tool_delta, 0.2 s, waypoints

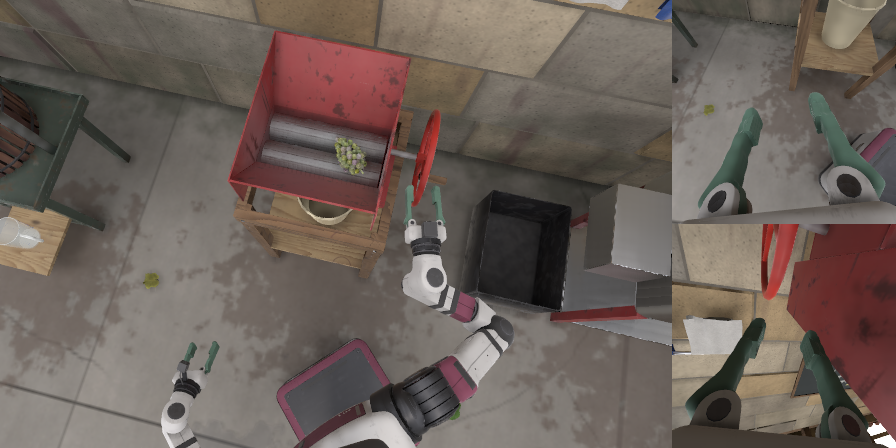R 201 990 322, 0 6 100, -100 -9 1, 46. L -405 1348 -48, 11 60 79, 97 -25 5, 60. Camera 1916, -1 97 24, 100 1 0

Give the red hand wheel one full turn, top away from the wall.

R489498523506514502500 L500500500
